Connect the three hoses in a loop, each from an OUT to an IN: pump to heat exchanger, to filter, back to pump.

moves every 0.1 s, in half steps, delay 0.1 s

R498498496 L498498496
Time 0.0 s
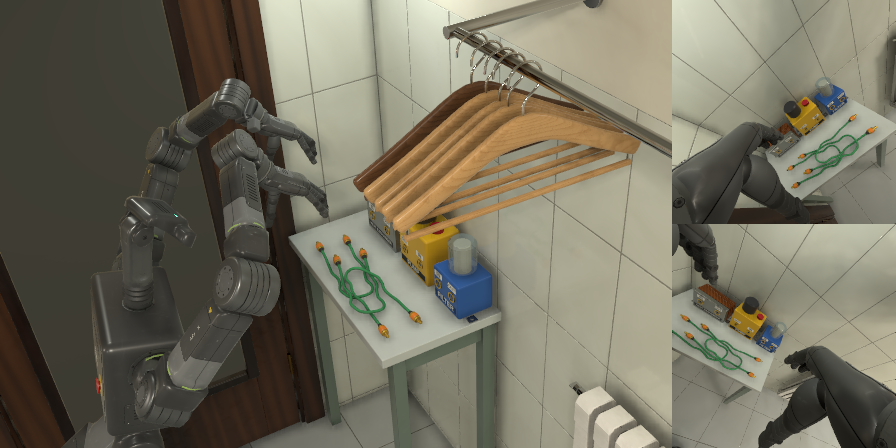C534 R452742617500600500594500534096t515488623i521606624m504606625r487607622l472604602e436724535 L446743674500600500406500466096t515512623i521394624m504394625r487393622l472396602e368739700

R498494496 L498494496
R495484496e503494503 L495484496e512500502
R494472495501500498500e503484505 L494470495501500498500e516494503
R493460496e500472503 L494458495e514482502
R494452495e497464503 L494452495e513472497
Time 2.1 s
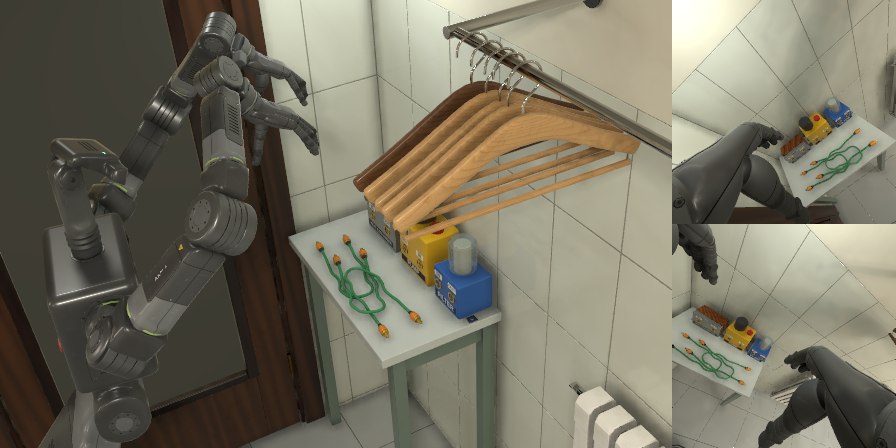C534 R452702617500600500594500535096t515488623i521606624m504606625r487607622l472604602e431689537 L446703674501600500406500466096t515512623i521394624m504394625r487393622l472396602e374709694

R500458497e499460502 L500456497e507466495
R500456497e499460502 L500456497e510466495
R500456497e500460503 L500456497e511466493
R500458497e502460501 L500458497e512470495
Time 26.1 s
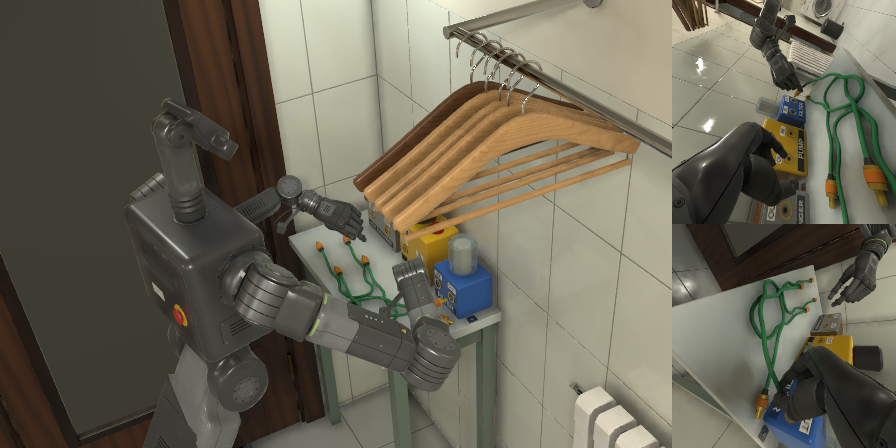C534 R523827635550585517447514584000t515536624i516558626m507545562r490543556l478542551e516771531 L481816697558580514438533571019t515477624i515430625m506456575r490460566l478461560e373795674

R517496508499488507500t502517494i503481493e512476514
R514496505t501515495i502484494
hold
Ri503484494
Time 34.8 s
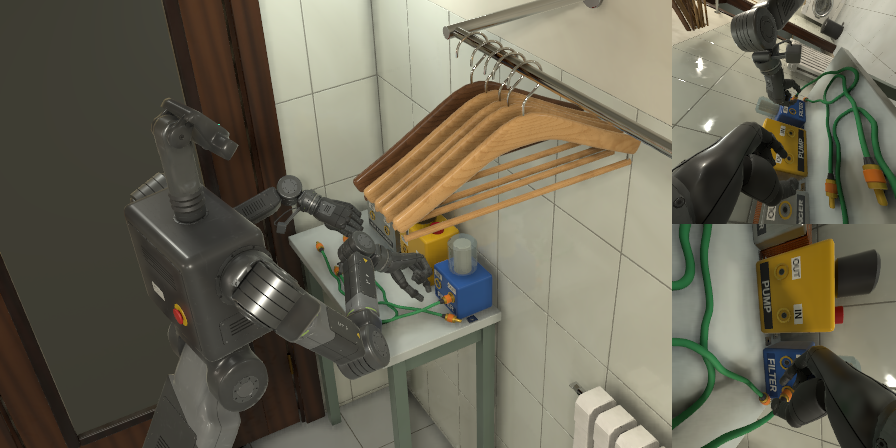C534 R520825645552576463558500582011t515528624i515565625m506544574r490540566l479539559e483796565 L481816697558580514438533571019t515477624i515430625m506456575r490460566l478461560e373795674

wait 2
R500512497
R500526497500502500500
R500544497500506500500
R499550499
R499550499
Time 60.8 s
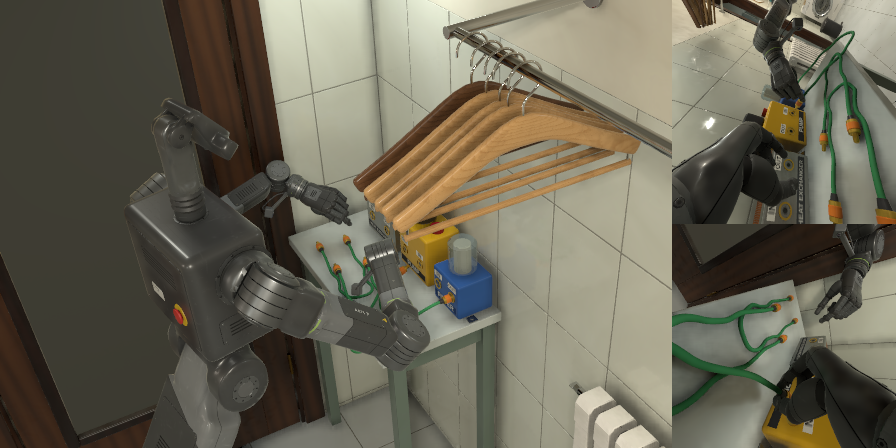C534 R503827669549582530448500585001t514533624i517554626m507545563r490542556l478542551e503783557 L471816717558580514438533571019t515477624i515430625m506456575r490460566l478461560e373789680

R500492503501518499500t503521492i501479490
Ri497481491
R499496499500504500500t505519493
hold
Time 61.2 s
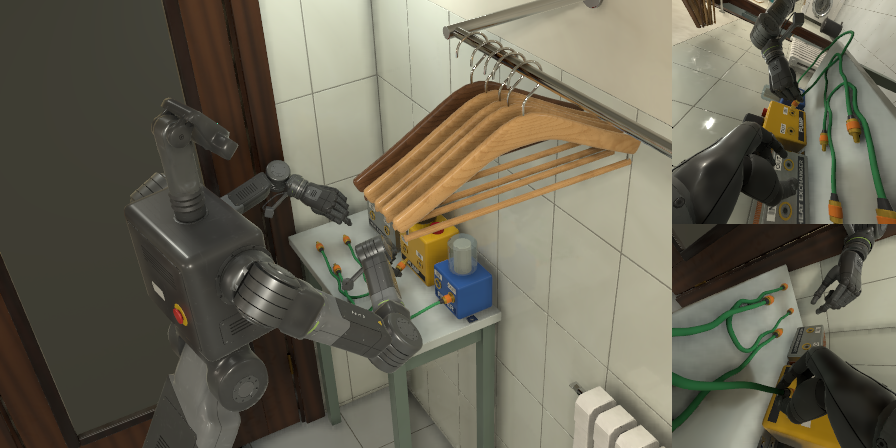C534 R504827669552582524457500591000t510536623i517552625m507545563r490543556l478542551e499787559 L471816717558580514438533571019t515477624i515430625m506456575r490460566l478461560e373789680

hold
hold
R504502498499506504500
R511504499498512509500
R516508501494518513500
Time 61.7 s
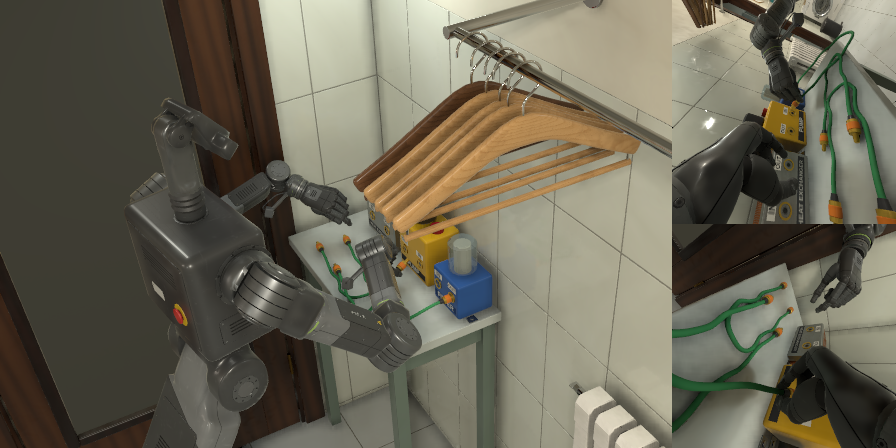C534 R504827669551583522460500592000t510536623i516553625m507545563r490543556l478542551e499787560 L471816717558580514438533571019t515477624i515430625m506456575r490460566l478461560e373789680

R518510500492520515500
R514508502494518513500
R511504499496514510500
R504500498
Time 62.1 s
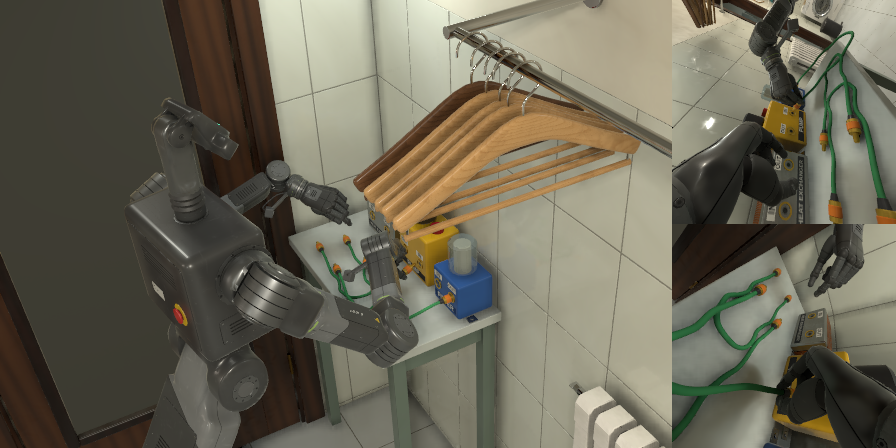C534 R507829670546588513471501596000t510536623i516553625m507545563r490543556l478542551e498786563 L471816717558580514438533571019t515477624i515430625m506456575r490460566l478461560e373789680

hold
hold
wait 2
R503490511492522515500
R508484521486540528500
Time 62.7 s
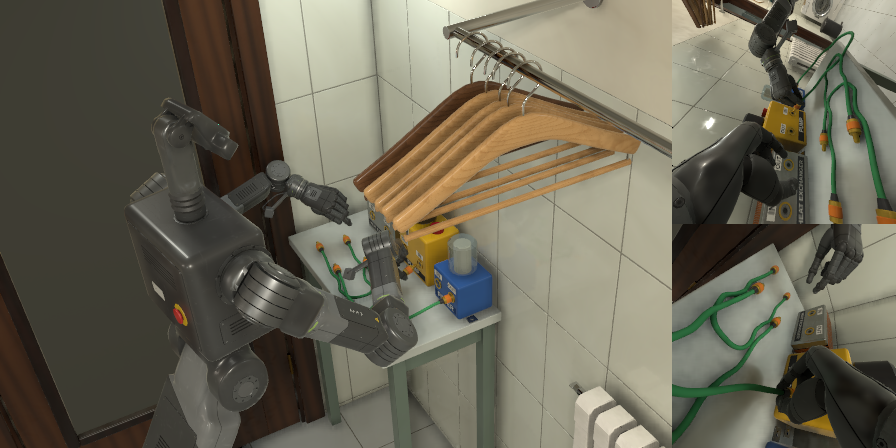C534 R508830670545589512473501596000t510536623i516553625m507545563r490543556l478542551e497786564 L471816717558580514438533571019t515477624i515430625m506456575r490460566l478461560e373789680

R511482523489534525500t507521493i504478490
R512492511t507524491i505475488
R509496502t507526490i505474487
Rt507527489i505473486
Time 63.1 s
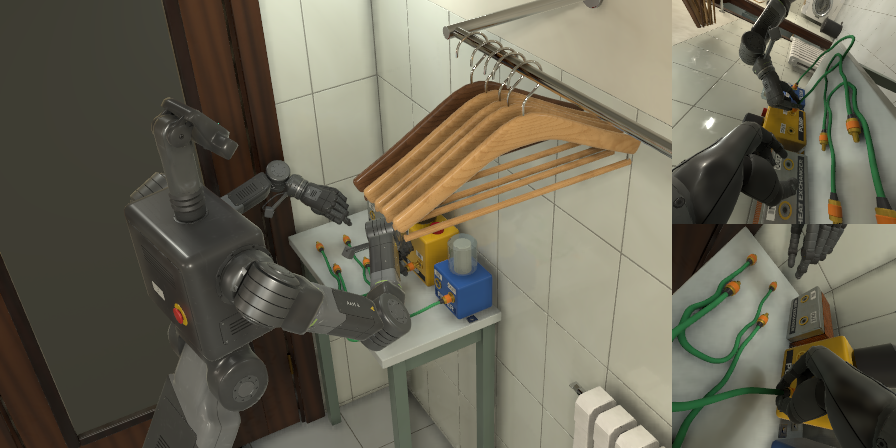C534 R509828673533594498491506599000t511535624i517552625m507545563r490543556l478542551e495783572 L471816718558580514438533571019t515477624i515430625m506456575r490460566l478461560e373789680

Rt507528489
Rt507528488i505472485
Rt508529488
Rt508530487i506471484
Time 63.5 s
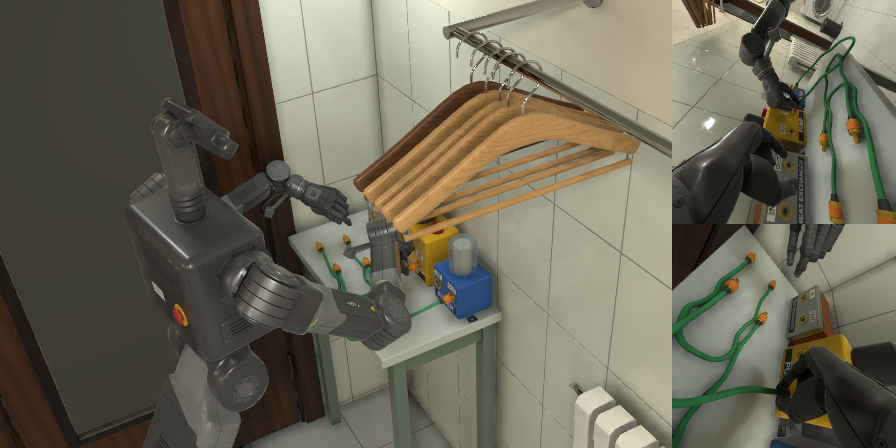C534 R509828673533594498491505599000t510536624i517552625m507545563r490543556l478542551e495783572 L471816717558580514438532571019t515477624i515430625m506456575r490460566l478461560e373789680

hold
Ri506470484
hold
R504496498
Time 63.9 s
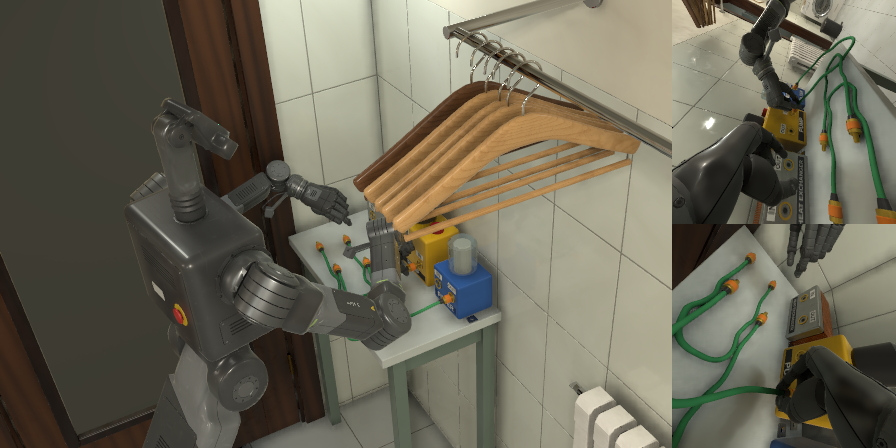C534 R509828673533594498491505599000t510536624i517551625m507545563r490543556l478542551e495783572 L471816717558580514438533571019t515477624i515430625m506456575r490460566l478461560e373789680

R507496501t508532486i506470483
R510496501
R511496502
R511494502
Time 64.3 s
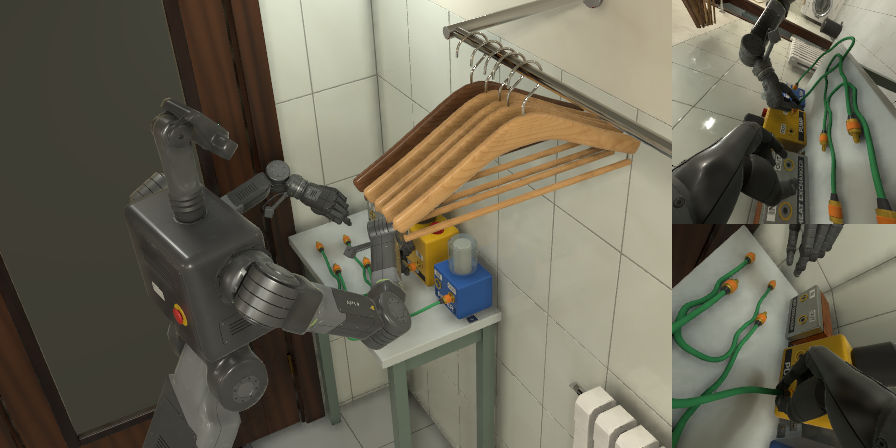C534 R510828673533594498491505599000t511535624i517551625m507545563r490543556l478542551e495783573 L471816717558580514438533571019t515477624i515430625m506456575r490460566l478461560e373789680

hold
hold
hold
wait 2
R507498498502488491500
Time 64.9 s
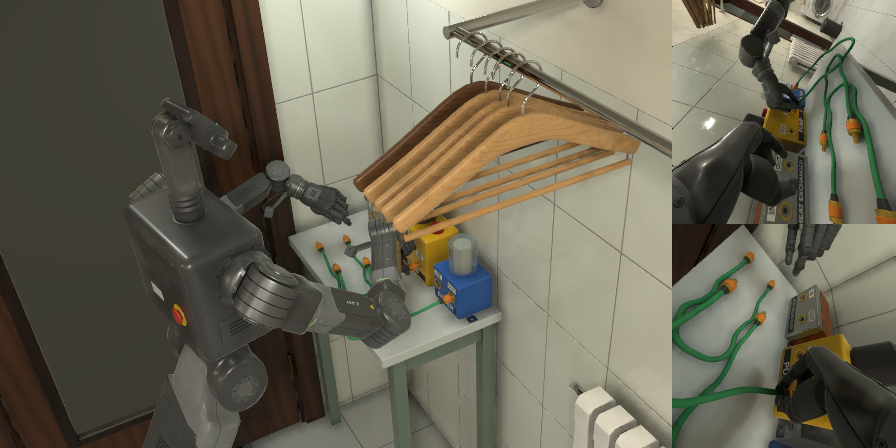C534 R510828674533594498491505599000t511535624i517550625m507545563r490543556l478542551e495783573 L471816717558580514438533571019t515477624i515430625m506456575r490460566l478461560e373789680

R507498498503474484500
R505498497505466480500
R505496497505464480500
R501498496506464481500
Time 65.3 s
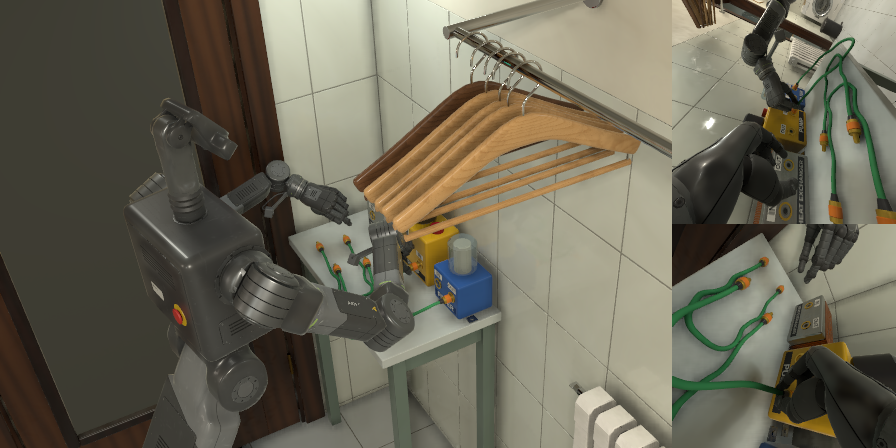C534 R511828673541591506476505597000t511534624i517550625m507545563r490543556l478542551e497783571 L471816717558580514438533571019t515477624i515430625m506456575r490460566l478461560e373789680

R503498497506466484500
R503496500505476488500
hold
hold
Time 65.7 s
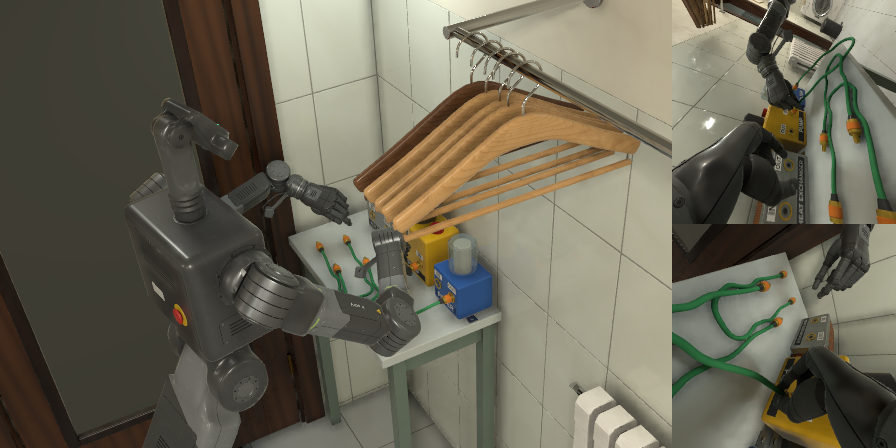C534 R511828673547587516459505591000t513534624i517549625m507545563r490543556l478542551e499783567 L471816717558580514438533571019t515477624i515430625m506456575r490460566l478461560e373789680

hold
hold
R506494500
R507494501
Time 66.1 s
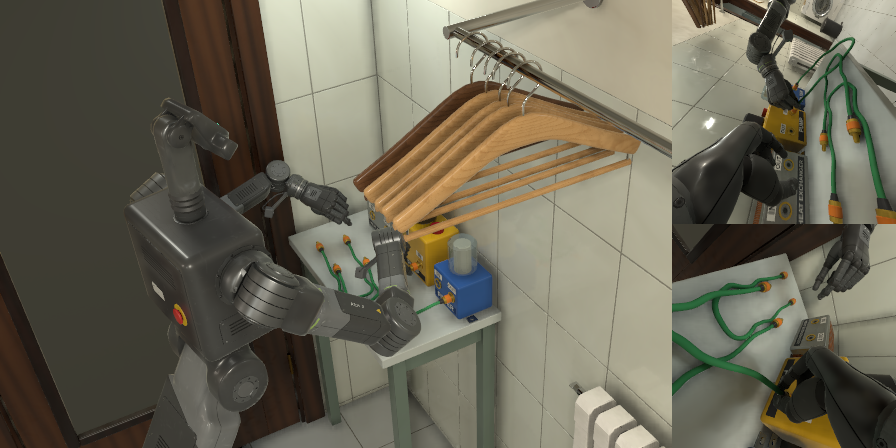C534 R511828673547586517458506591000t514534624i517549625m507545563r490543556l478542551e500782567 L471816717558580514438533571019t515477624i515430625m506456575r490460566l478461560e373789680

R509494502
R509494502
R510494501
hold
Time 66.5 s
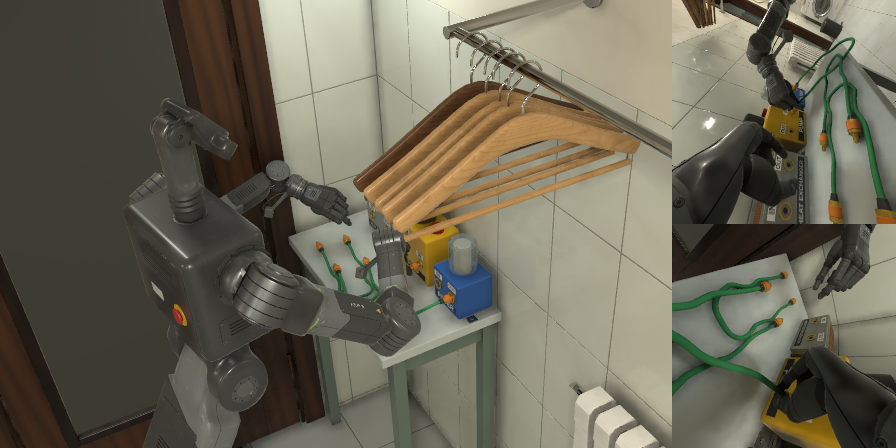C534 R511828673547587517458505591000t514534624i518549625m507545563r490543556l478542551e500782567 L471816717558580514438533571019t515477624i515430625m506456575r490460566l478461560e373789680

hold
R507494501i505472484
R504494501t504529488i504477488m500500501r500500501l500500501
R503494500t503515495i501493496m500499505r500500503l500499503
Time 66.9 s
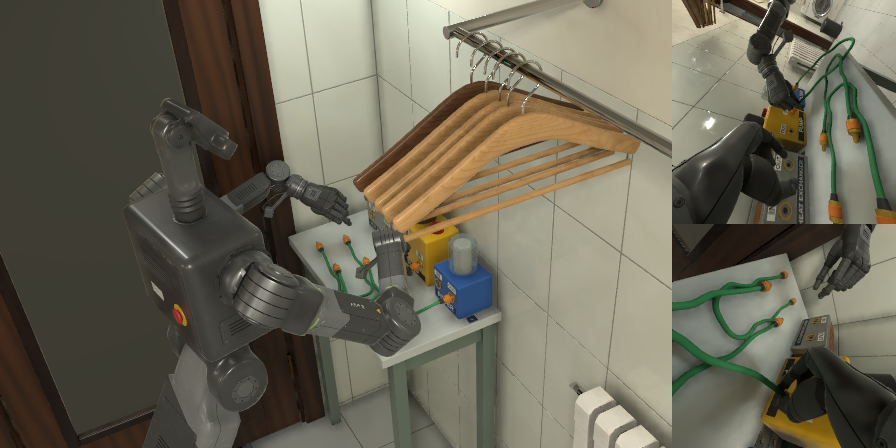C534 R511829673547587517458505591000t514534624i518549625m507545563r490543556l478542551e500782567 L471816717558580514438533571019t515477624i515430625m506456575r490460566l478461560e373789680

R503492500t501502499i498508500m500498508r500498508l501498507
R503492497501498499500t501499500i498512501m500500506r500498506l501498504
R503494497504498498500t501498500i498512501m500500506r500499503
R500494494507496495500t500497500i499509500m500500502r500500502l500500502
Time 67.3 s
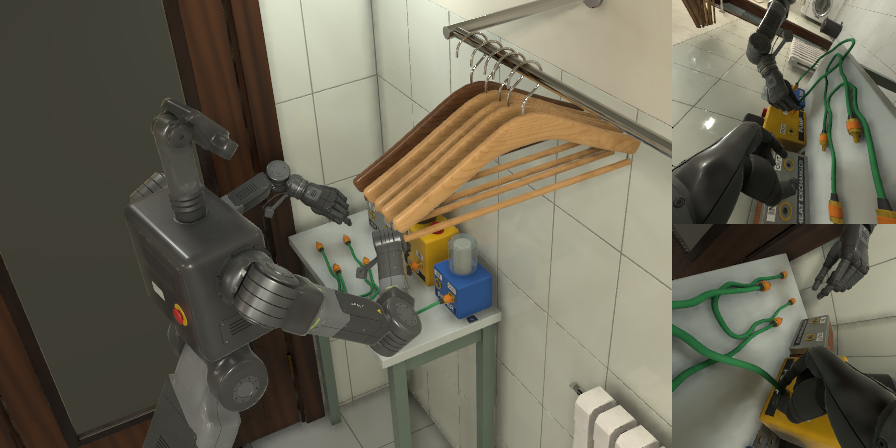C534 R511828673548586518458505590002t515534624i516558625m507544570r490541563l479540556e500782567 L471816717558580514438533571019t515477624i515430625m506456575r490460566l478461560e373789680

R498494493511494494500i500502500m500500502r500500502
R497492492511494494500i500499500m500500502
R498496493508496494500t500501500r500500502l500500502
R500496494505498497500
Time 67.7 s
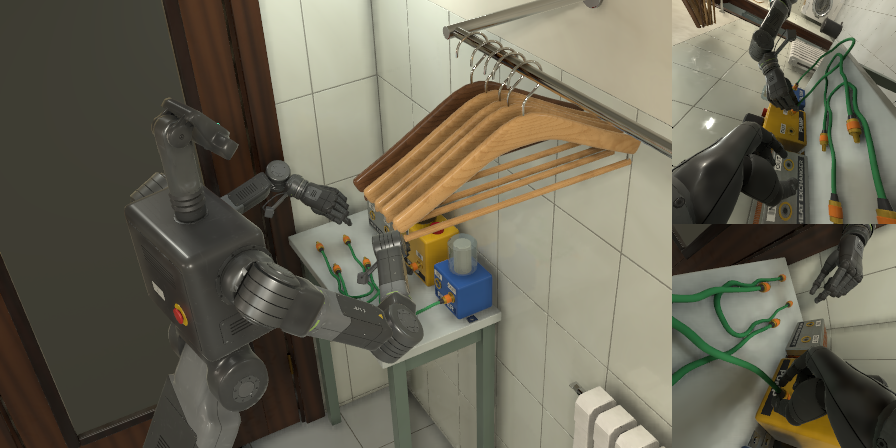C534 R511827673550583525455501589006t515532624i516562625m507544574r490541565l478540558e500784563 L471816717558580514438533571019t515477624i515430625m506456575r490460566l478461560e373789680

hold
hold
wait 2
Rt499504500i500496500
hold
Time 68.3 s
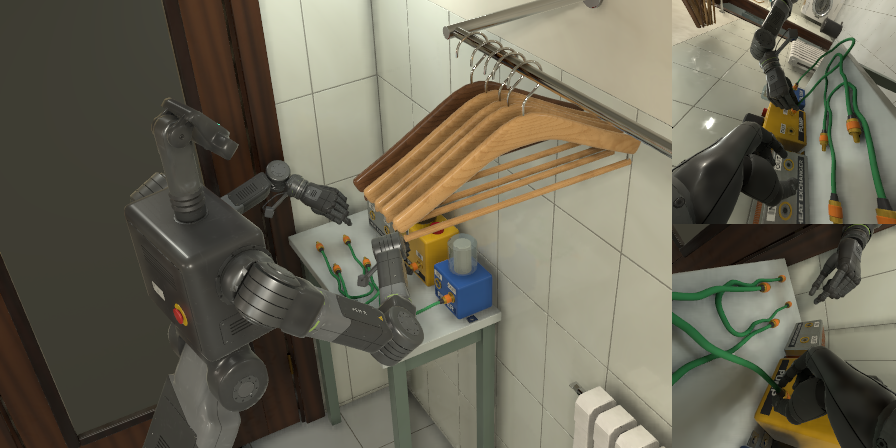C534 R511827673551582526454500589005t515533624i515561625m507544574r490541566l478540559e500784562 L471816717558580514438533571019t515477624i515430625m506456575r490460566l478461560e373789680

Rt500504500i501495500
Rt500501500i500498500
Rt501510496i502490496m500500498r500500499l501500499
Rt502519492i503482492m500500497r500500497l501500497
Rt502524490i504478490m500500497
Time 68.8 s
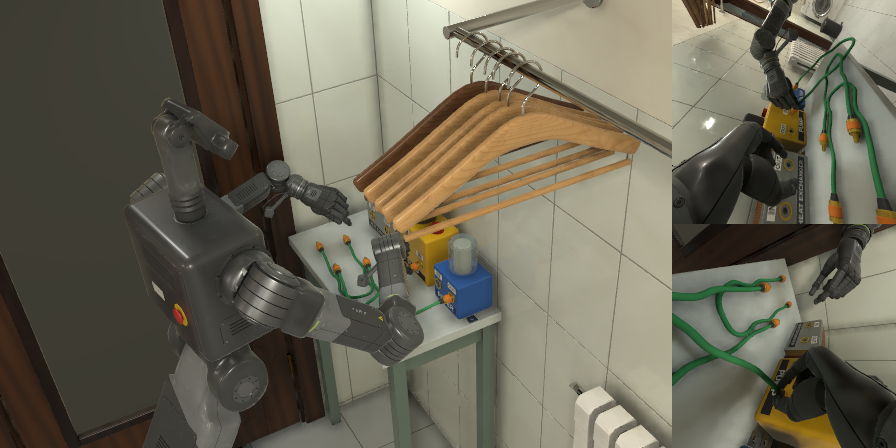C534 R511827673551582526454500589001t515535625i516558626m507544574r490541566l478540559e500784562 L471816717558580514438533571019t515477624i515430625m506456575r490460566l478461560e373789680

Rt502524491i504477490m500500497r500500497
Ri504478490m500500497r500500497l501500498
Rt502523491m500500497l501501498
Ri503477489m500500497r500500497l500500498
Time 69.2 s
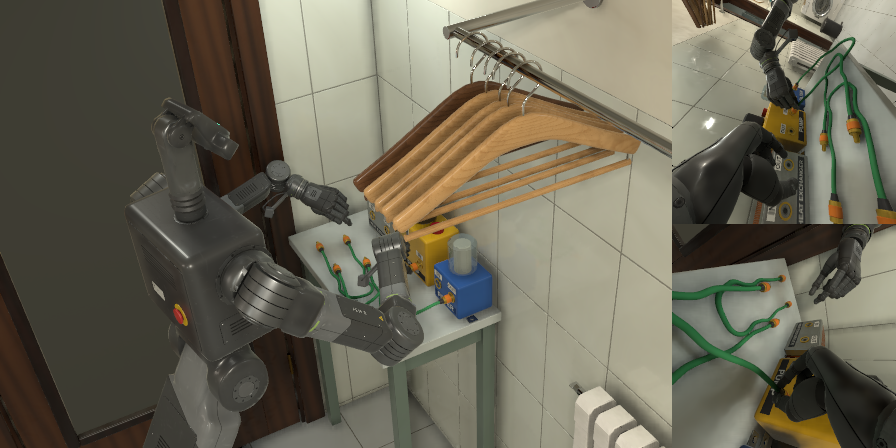C534 R512827673551582526454500589000t516536624i517557625m507544569r490541561l479540556e500784562 L471816717558580514438533571019t515477624i515430625m506456575r490460566l478461560e373789680

Rm500500497r500500497l500500498
hold
R500498497501498499500t502522492i503479491m500500497r500501497l500501498
R503498500504496493500t502520492i503480491m500500497l500501498
R504498501508494485500t501519493i502481492
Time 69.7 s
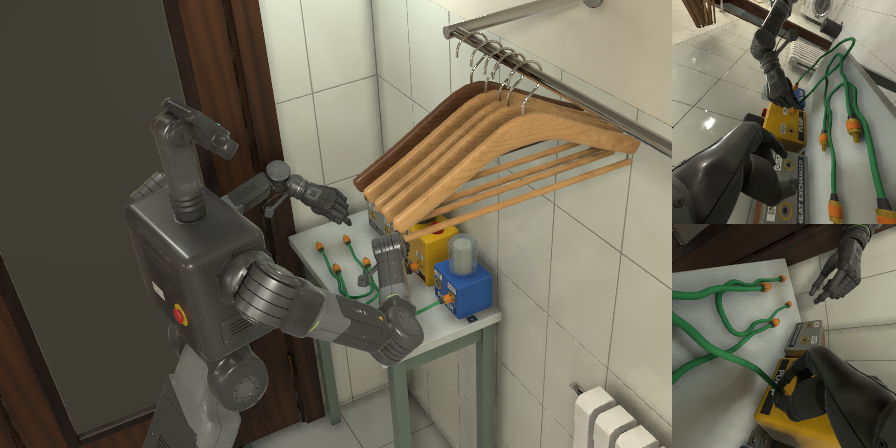C534 R512827673551582527454500589000t517537624i519557626m507544565r490541558l479540553e500784562 L471816717558580514438533571019t515477624i515430625m506456575r490460566l478461560e373789680

R504498501510494480500m500501498r499501499l500501499
R507496501514494475500t499518493i495483492
R519496503516494474500r499501499
R524498503514494475500i502482493r500501499
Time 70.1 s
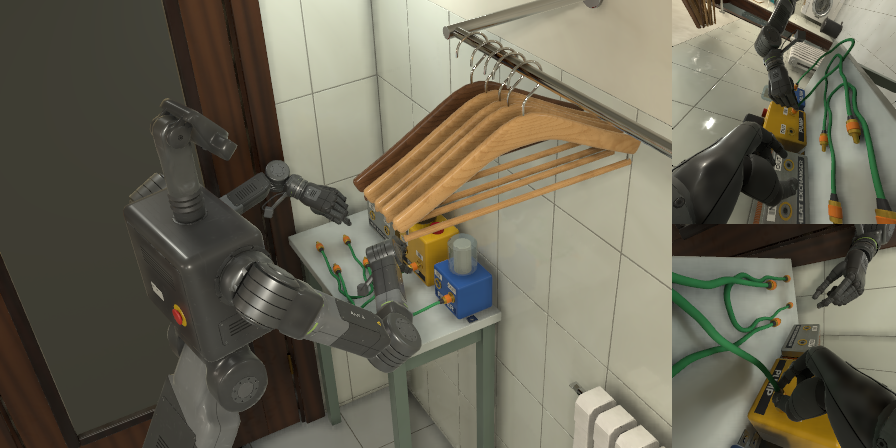C534 R512826673560572535450500587000t517536624i518557625m507545563r490542556l478542551e499787560 L471816717558580514438533571019t515477624i515430625m506456575r490460566l478461560e373789680

R527496503509496484500
R533494505
R536496505
R539496505
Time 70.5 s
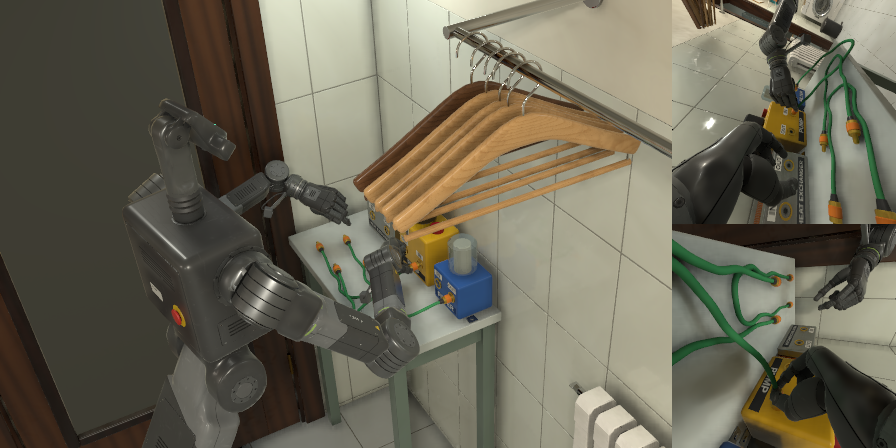C534 R513826674564565540447500585000t522537624i519557626m507545563r490543556l478542551e498788558 L470816717558580514438533571019t515477624i515430625m506456575r490460566l478461560e373789680

Rt494510497i499488496m500500501
Rt493506499i498492498m500499502r500500502l501499501
Ri498492497m500499504r500499503l501499502
hold
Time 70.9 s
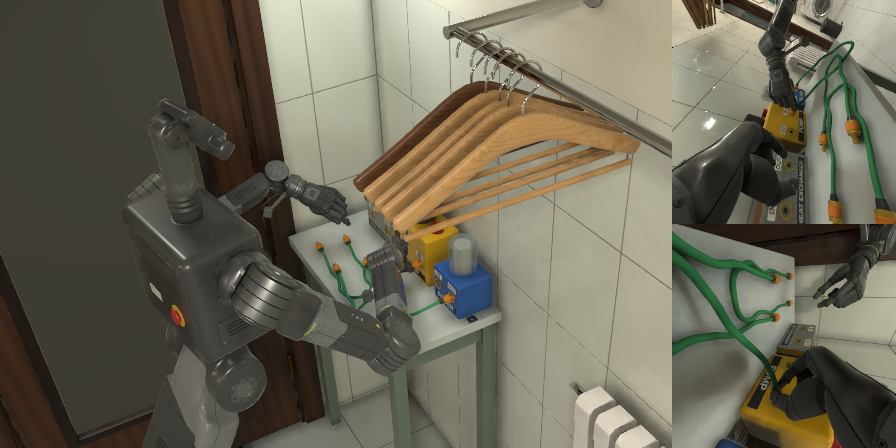C534 R514825674564565540447500585000t521537624i517558626m507545564r490542557l478541552e499787558 L470816717558580514438533571019t515477624i515430625m506456575r490460566l478461560e373789680

Rm500500503r500499503l500499503
R520502502t495506498m500500502
R507504498m500500502r500500502
R497506495
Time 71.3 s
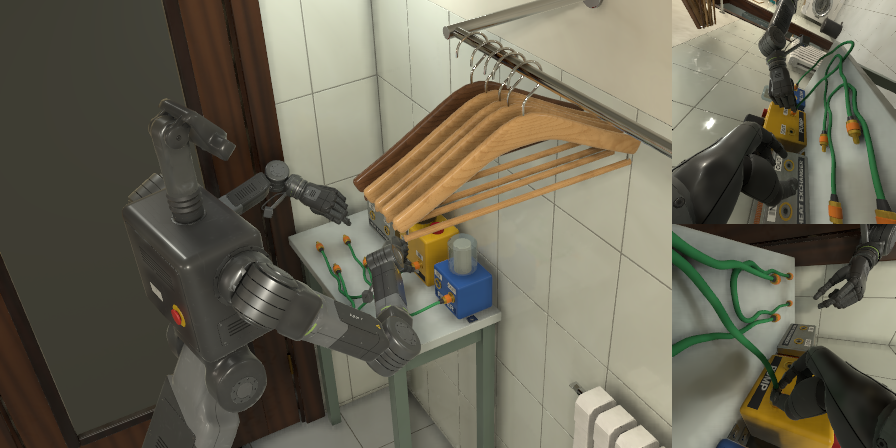C534 R514825674564565540447500585000t520537624i516558625m507544568r490541560l478540555e499787558 L471816717558580514438533571019t515477624i515430625m506456575r490460566l478461560e373789680

R490506493m500500502r500500501l501500501
R490504493
R491502495t498508497i501490497
hold
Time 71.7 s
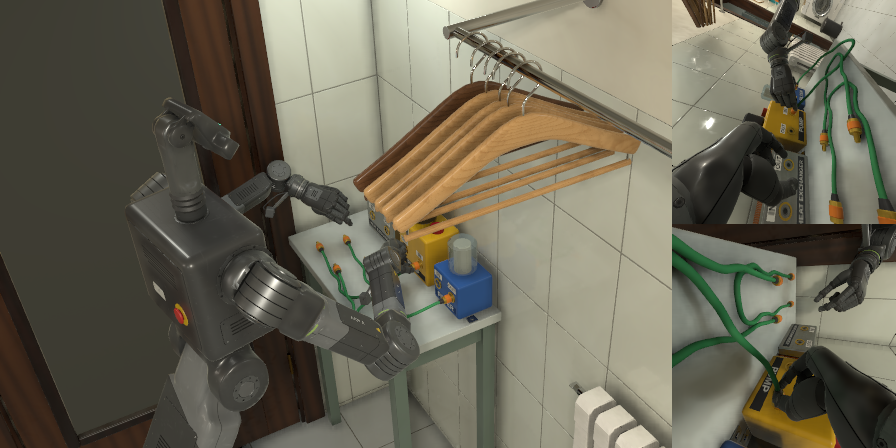C534 R513826673565564540448500585000t516537624i516558625m507544570r490541561l479540556e497789557 L471816717558580514438533571019t515477624i515430625m506456575r490460566l478461560e373789680

R496500496t500510497i502488496m500500499r500500499l500500499
Rt501511497i502488496m500500498
L500498497500498500500
R500500497t500504498i501496498m500500501r500500501l500500501 L500500497502490504500
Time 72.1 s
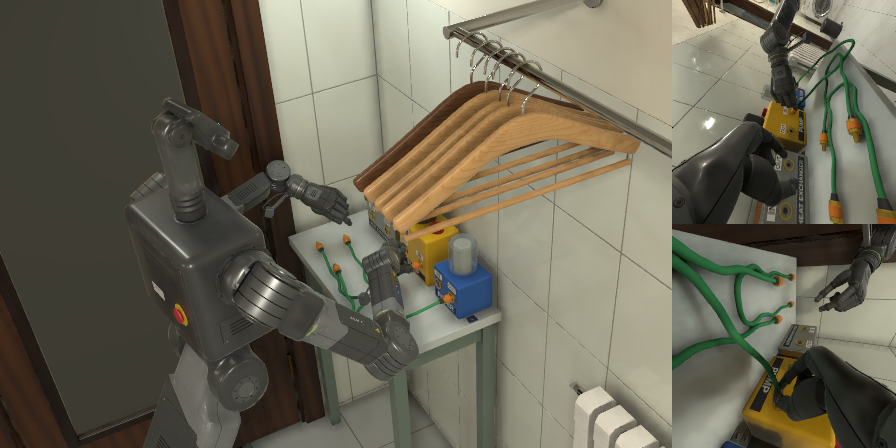C534 R512826673566564540448500585000t515537624i516557626m507544569r490541561l479540555e497790557 L471816717558580514438533571019t515477624i515430625m506456575r490460566l478461560e373789680

R501500499500500500500t500493500i500507500r500499503l500500503 L501504499502478507500
R500498497t500487500i499513500m499500502r500498504 L503508500505466510500
R497492497t500486500i499513500m499500502 L506510503505458512500
R493480493t500491500i499508500m500500502r500500502l500500502 L506510503508450515500
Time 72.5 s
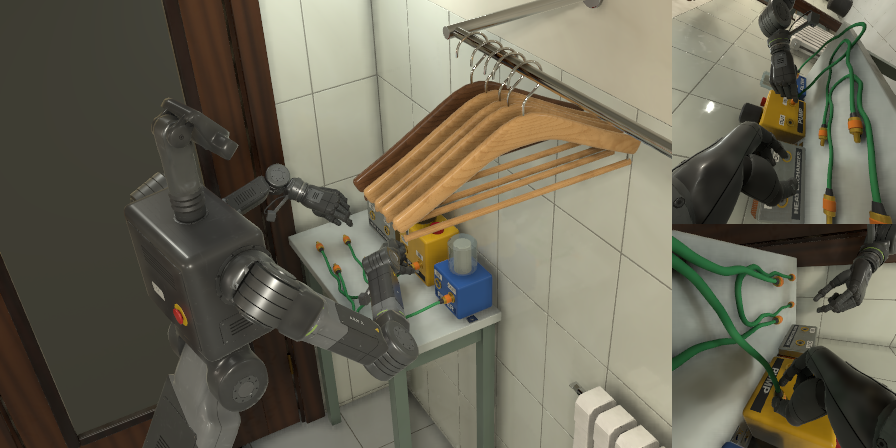C534 R512826673565564540448500585011t515528624i516566625m506544570r490540564l478540558e497790557 L471818718551583524425528560019t515477624i515430625m506456575r490460566l478461560e370790678

R487466488t500497500m500500502 L507510504509444516500
R480450477501502501500m500500502r500501501 L509512502509442516500e507526471
R482444457502504504500m500500502l501499501e516496464 L510512504508440515500e532536459
R500458422505508510500 L510514504508440515500e551542449
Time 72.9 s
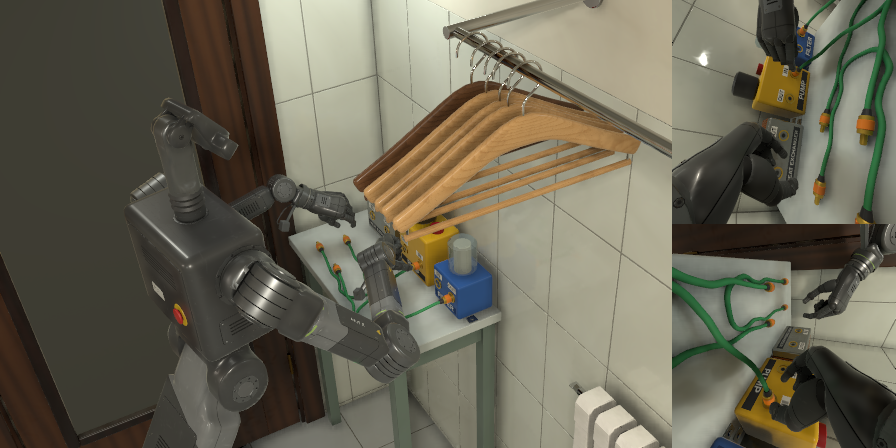C534 R509819671565564540449499586019t515523624i515571625m506544573r490540565l478540559e498790555 L472821720529585543406516530019t515477624i515430625m506456575r490460566l478461560e368793675

R520476394508512515500 L510512507509442516500
R534494378508514518500m500500501 L509512505507446517500
R537496378510514519500 L506510505506452514500
R536498379508514518500 L504508504505460512500
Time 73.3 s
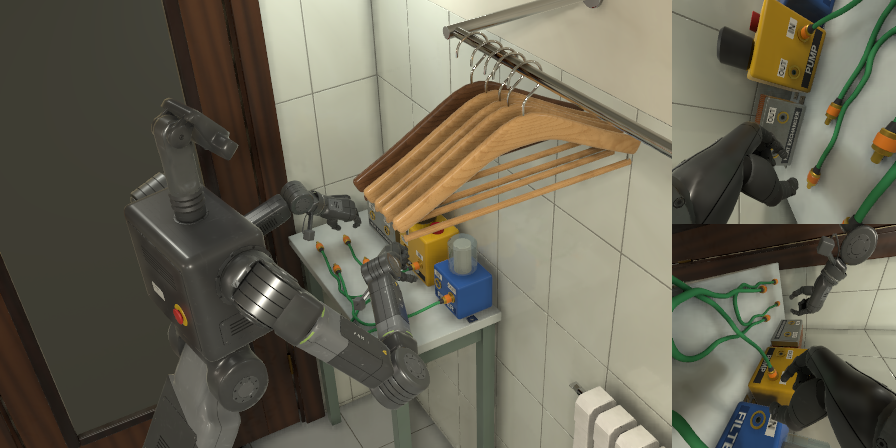C534 R513816651562569538456491589019t515523624i515571625m506544574r490540566l479539560e501790537 L473823722502585553400506494019t515477624i515430625m506456575r490460566l478461560e379800665

R534498378510516519500 L503508505506468511500
R534498378509516516500 L502504504503478508500
R536498379509516516500 L500502503502486504500
R536498379508514518500 L500500500
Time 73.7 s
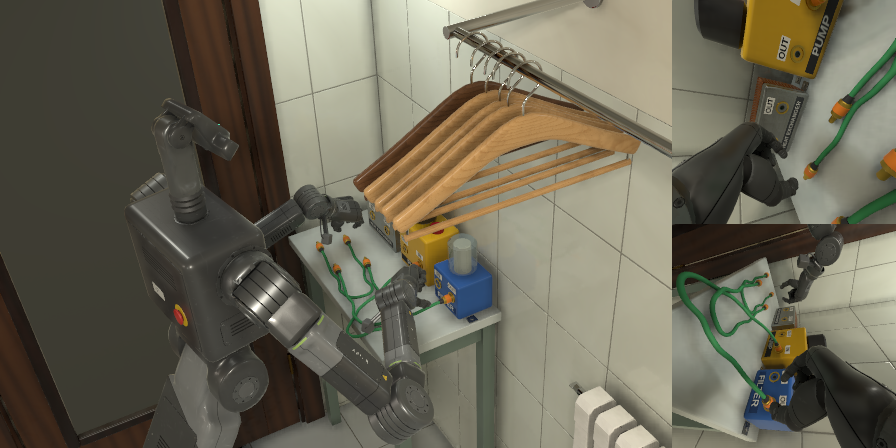C534 R520816627557574537467480592019t515523624i515571625m506544574r490540566l479539560e501786513 L473825723486583554403500475019t515477624i515430625m506456575r490460566l478461560e388803660

R535496383508514518500
R532498392507514517500
R528498406506512514500
R523498424506510511500
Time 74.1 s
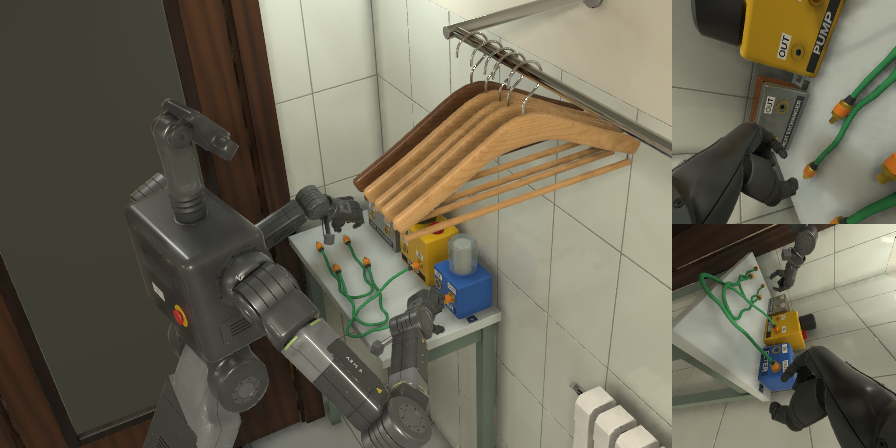C534 R526815605551578536478472593019t515523624i515571625m506544574r490540566l479539560e498775491 L473825723485583554404500473019t515477624i515430625m506456575r490460566l478461560e389803660

R517498440505508510500
R511500458
R507500474500502503500
R505498488
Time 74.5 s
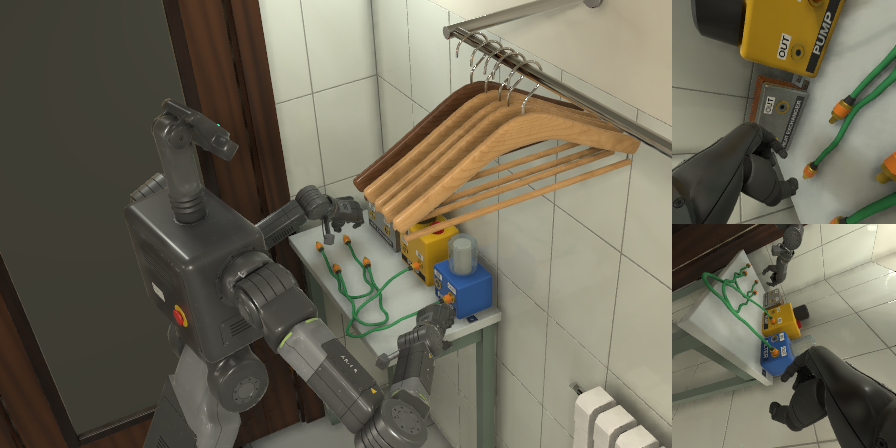C534 R529815594548580536484468593019t515523624i515571625m506544574r490540566l479539560e496765481 L473825723485583554404500473019t515477624i515430625m506456575r490460566l478461560e389803660

hold
hold
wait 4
R497500503 L497500503
hold
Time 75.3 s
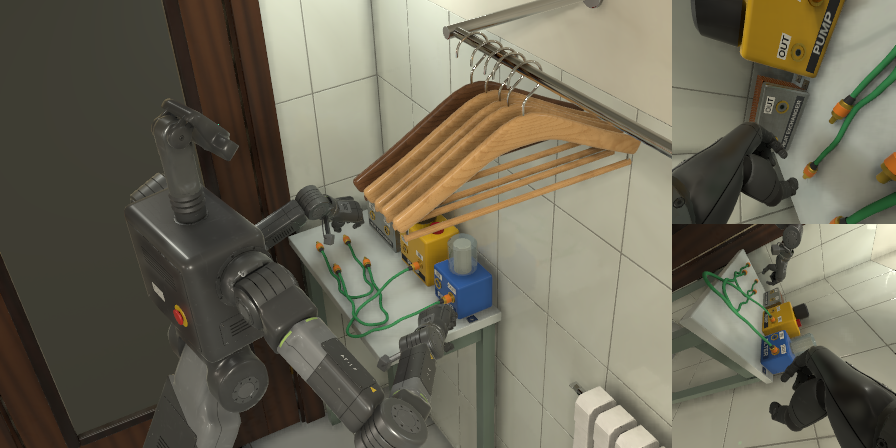C534 R530815593548580536484468593019t515523624i515571625m506544574r490540566l479539560e496764480 L473825723485583554404500473019t515477624i515430625m506456575r490460566l478461560e389803660

hold
L499500501
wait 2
L499516501501500501500t500495500i500503500
L499534501t500494500i500505500
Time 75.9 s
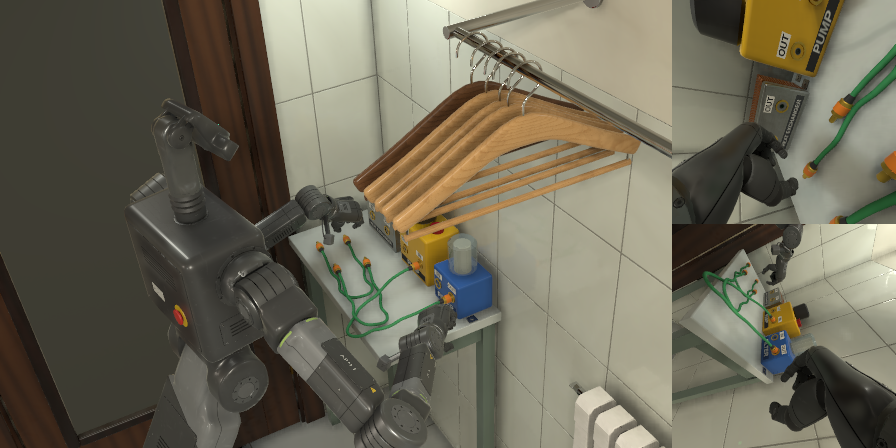C534 R530816593548580536484468593019t515523624i515571625m506544574r490540566l479539560e496764480 L473825723485583554404500473019t515477624i515430625m506456575r490460566l478461560e389803660

L499552501501502501500t500494500
L499556501t500495500i500505500
L499552501t500496500i500505500
L500538500t500496500i500505500
